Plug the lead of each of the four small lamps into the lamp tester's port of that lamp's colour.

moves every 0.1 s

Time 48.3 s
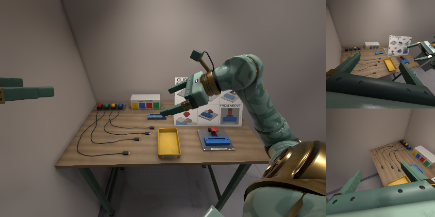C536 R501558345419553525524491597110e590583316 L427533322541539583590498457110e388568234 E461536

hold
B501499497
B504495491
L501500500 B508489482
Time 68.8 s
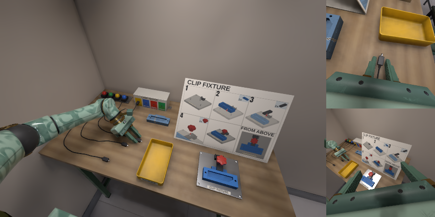C543 R593555295474554580593491536110e621581205 L468642349559577474460500409025e399577305 E516543

L500501500
hold
L500500500500500500495
hold
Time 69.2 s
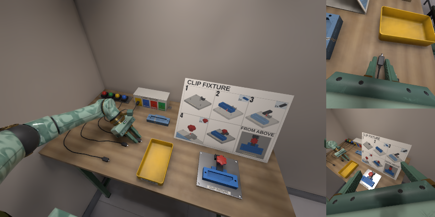C543 R593555295474554580593491536110e621581205 L468642349559577474460500409020e399577305 E516543

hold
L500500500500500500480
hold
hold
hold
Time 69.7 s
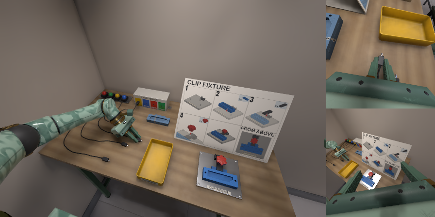C543 R593555295474554580593491536110e621581205 L468642349559577474459500409015e399577305 E516543

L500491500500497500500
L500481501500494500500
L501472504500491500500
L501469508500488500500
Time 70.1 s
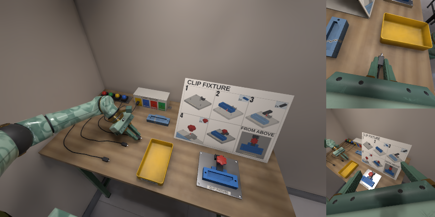C543 R593555295474553580593491536110e621581205 L469635350560577479467500406015e396575304 E516543

L501477512500484500500
L502488514500482499500
L502496516500481499500
L501498519500480500500
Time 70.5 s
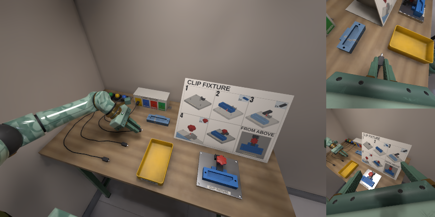C543 R593555295474554580593491536110e621581205 L470629355564577494491500400015e392573301 E516543

L501499520500480500500
L501499520501481500500
L501501520501481500500
L500501520500480501500
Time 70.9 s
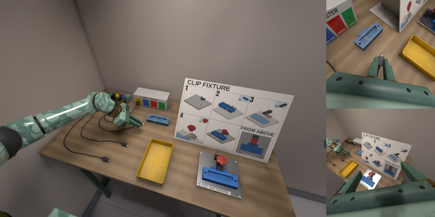C543 R593555295474554580593491536110e621581205 L470629364563577512519500402015e392575300 E516543

L500500521500480501500
L500500521501480500500
L500500520501480500500
L500500520501480500500
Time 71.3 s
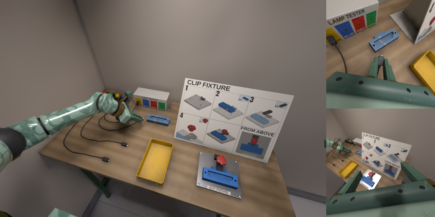C543 R593555295474554580593491536110e621581205 L470629373557577530547500412015e393576301 E516543

L500500520500480500500e509509502
L499501520500480500500
L498501519500480501500
L499501519500480501500
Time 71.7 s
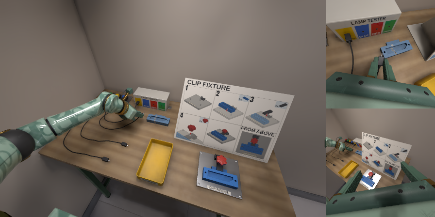C543 R593555295474554580593491536110e621581205 L470629381546577544570499428015e398579302 E516543

L499501519501480501500
L499501519501480500500
L499501518500480500500
L499503517500481501500
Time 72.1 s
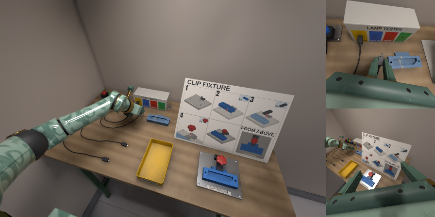C543 R593555295474554580593491536110e621581205 L470630389532577556587499451015e404582304 E516543

L500505518500484501500
L501507519500488501500
L502507518500491500500e519500510
L502506513500493500500e514496509
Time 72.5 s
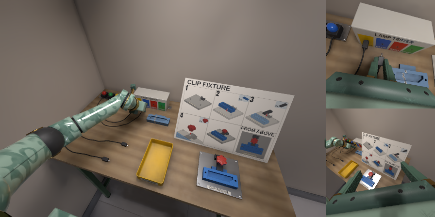C543 R593555295474554580593491536110e621581205 L470633397520577561595500468015e413584308 E516543

L501503507e507496506
hold
hold
hold
hold
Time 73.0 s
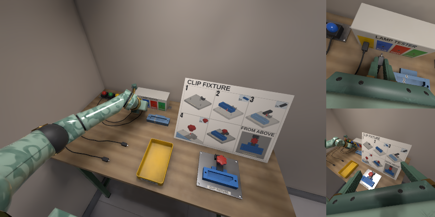C543 R593555295474554580593491536110e621581205 L471633399518577561596500471015e415583310 E516543

hold
hold
L500499500495500501500e503491507
L500498500491500503500e506482514
L500497500489500504500
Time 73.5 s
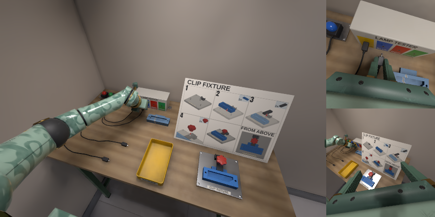C543 R593555295474554580593491536110e621581205 L471633399516582555596500471015e416580312 E516543

L500498499489500503500e510481515
L500498499492500502500
hold
hold
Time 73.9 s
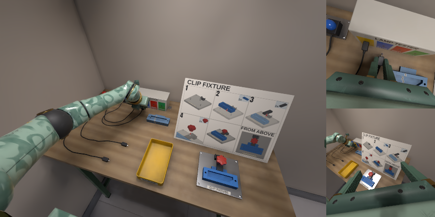C543 R593555295474554580593491536110e621581205 L471633399514587547596500471015e419574316 E516543

hold
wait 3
L501500505501500499500
L503500510
L503500511501500500500
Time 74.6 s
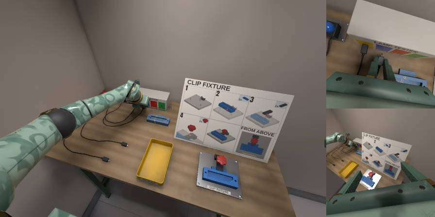C543 R593555295474554580593491536110e621581205 L472633402515587548596500471015e421574317 E516543

L502499509
L502499507501500500500
L502499506
L502499505
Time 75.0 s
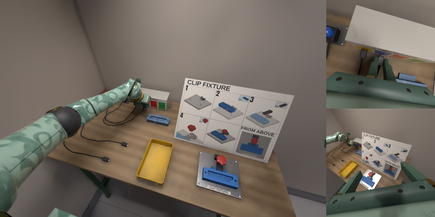C543 R593555295474553580593491536110e621581206 L473633405514586548596500471015e425574318 E516543

L501500505
L501500504
hold
hold
L501500505
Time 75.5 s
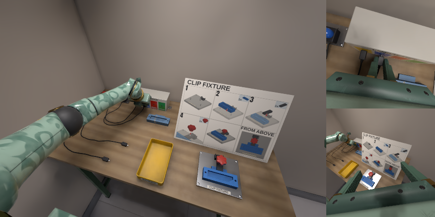C543 R593555295474553580593491536110e621581206 L473633406514586548596500471015e426573319 E516543

L502500508
L502500510
L503500511
L502500509
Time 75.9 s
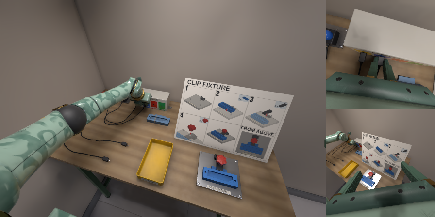C543 R593555295474553580593491536110e621581206 L473633407514587547596500471015e430573320 E516543

hold
hold
hold
L501500505
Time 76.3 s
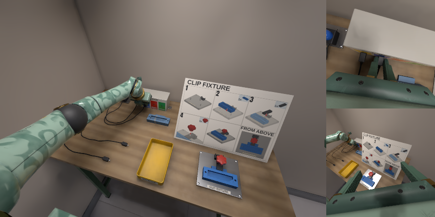C543 R593555295474553581593491536110e621581206 L473633408514587547596500471015e430572320 E516543

L500500502
L500500500
L499500498
hold
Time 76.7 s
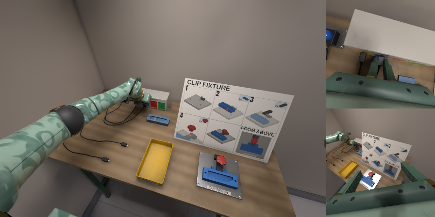C543 R593555295474554580593491536110e621581205 L473633406514586549596500471015e427573319 E516543

hold
hold
L500500498500500500512
hold
hold
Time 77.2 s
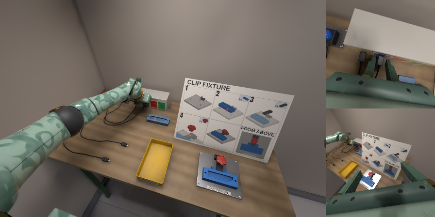C543 R593555295474554580593491536110e621581205 L473633406515586549596500471027e427573319 E516543

hold
L499496497500502500500
L498489492500506499500
L496483485500511499500
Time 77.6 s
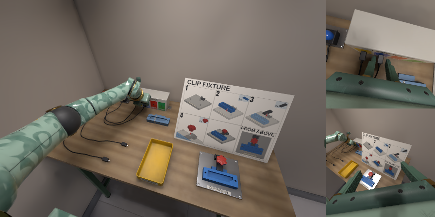C543 R593555295474554580593491536110e621581205 L472631405517586548595500467027e423573318 E516543

L494481479501515498500
L494483476501518498515
L493488476501519498500
L493493476500519498500
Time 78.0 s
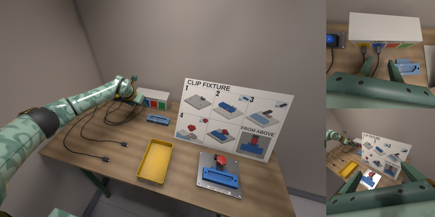C543 R593555295474553580593491536110e621581205 L470624396529585544584499446042e409571314 E516543

L492497476500519498500
L491500475501519498500
L490502473501519497500
L490502473500518497500
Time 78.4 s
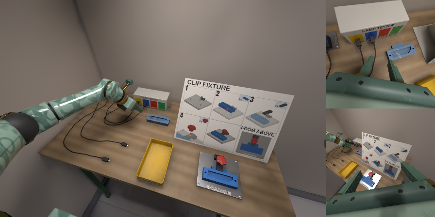C543 R593555295474553580593491536110e621581205 L466624385542583536567498425042e399570308 E516543

L490502473501518498500
L490503473501519498500
L489503472500519498500
L489503473500519498500
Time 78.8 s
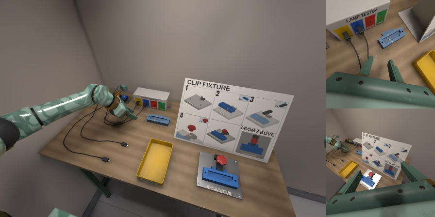C543 R593555295474553580593491536110e621581205 L462625374552582524545497411042e390569303 E516543

L489503473501519498500
L489503472501518497500
L489503472500518498500
L489503472500519498500
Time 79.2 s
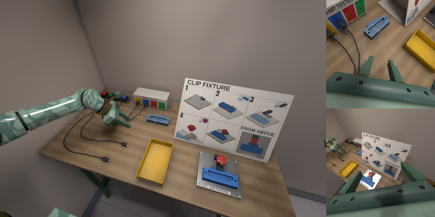C543 R593555295474553580593491536110e621581205 L457627362559580510520498402042e385567298 E516543

L489503473501519498500
L489503472501518498500
L488503473500518498500
L489504474500518498500
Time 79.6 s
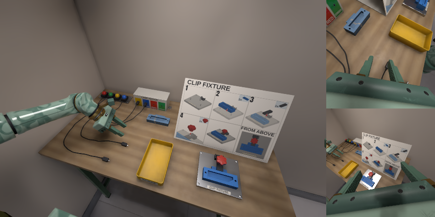C543 R593555295474553580593491536110e621581205 L452628351562578495493499400042e381565295 E516543

L491506478500517498500
L493508483500514499500
L495510490500510499500
L498508494
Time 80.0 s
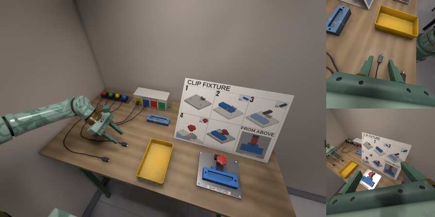C543 R593555295474554580593491536110e621581205 L449632344562577483473500404042e381565294 E516543

L500504497500502500500
hold
hold
hold
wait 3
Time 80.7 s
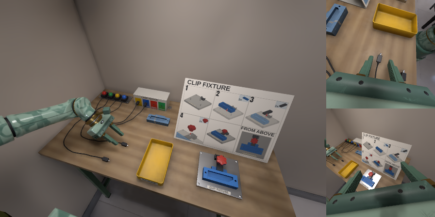C543 R593555295474554580593491536110e621581205 L449633343561577482471500404042e381566294 E516543

L504509500500504500483
L508518499500507501500
L509520499
L506517499
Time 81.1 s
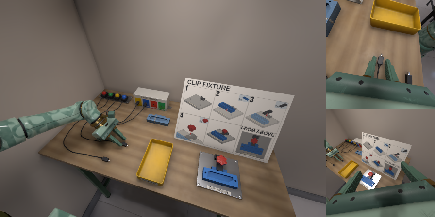C543 R593555295474554580593491536110e621581205 L451639343559577478465500406025e385570296 E516543

L503512499500500500500
L501507499
hold
hold
hold
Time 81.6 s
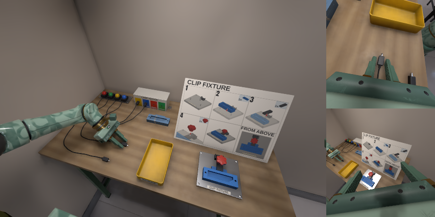C543 R593555295474554580593491536110e621581205 L452642343559577478465500406025e386572297 E516543

L500500500500500500495
hold
hold
hold
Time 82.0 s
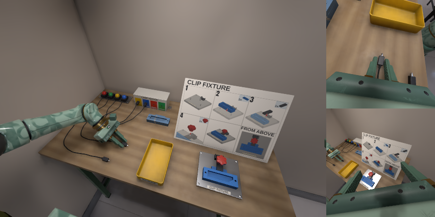C543 R593555295474554580593491536110e621581205 L452642343560577478465500406020e386572297 E516543

L500500500500500500480
hold
hold
hold
L500491500500498500500
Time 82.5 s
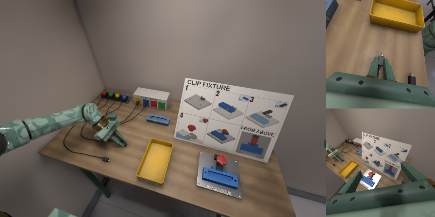C543 R593555295474553580593491536110e621581205 L452642343560577478465500406015e386572297 E516543

L500481501500495500500
L502472504500491500500
L505470507500489500500
L508477511500486500500
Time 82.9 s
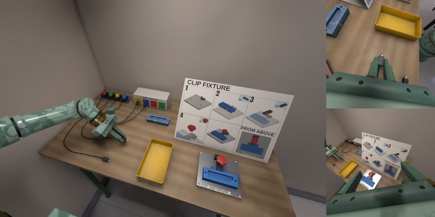C543 R593555295474553580593491536110e621581205 L453632345561578485476500403015e382567295 E516543

L510487515500483499500
L512495518500481499500
L513498520500480500500
L514500522501481501500
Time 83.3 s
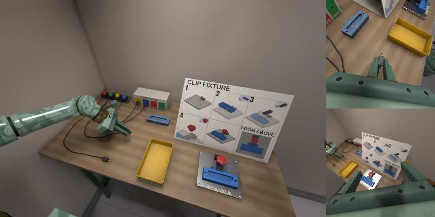C543 R593555295474554580593491536110e621581205 L458629352563577501502499400015e382567295 E516543

L515500522501481500500
L514501522501481500500
L514501522500481500500
L514500522500481500500
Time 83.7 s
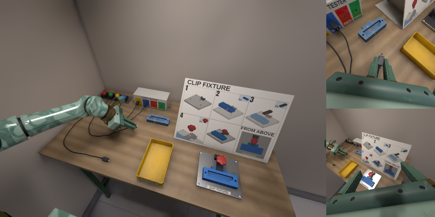C543 R593555295474554580593491536110e621581205 L464629361561577518529500404015e385570297 E516543

L513500522501480500500
L513500522501480501500
L513501521500481501500
L513501521500481500500
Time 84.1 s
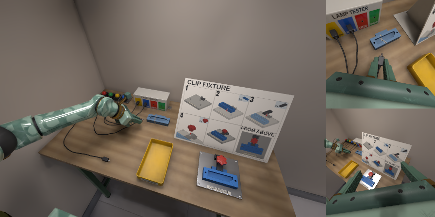C543 R593555295474554580593491536110e621581205 L470629370553578534555500416015e391574300 E516543

L512501521501481500500
L512500521501480501500
L512500521500480501500
L512500522501480500500
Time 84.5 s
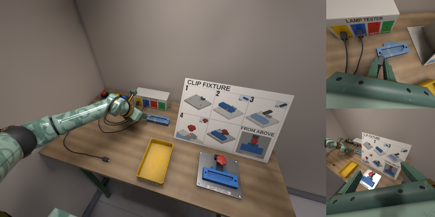C543 R593555295474554580593491536110e621581205 L475630379542577548576500435015e399578304 E516543

L511501521501481500500
L510502520500481501500
L509503520500481501500e528503514
L508505520500484501500e526496516
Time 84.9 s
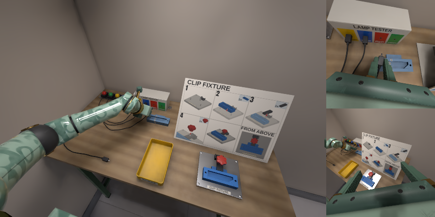C543 R593555295474554580593491536110e621581205 L480630388527577557591499458015e411581309 E516543

L507506520500488501500e523491516
L505506516500492501500e519492512
L503505512500494500500e514495508
L501503506e507497504
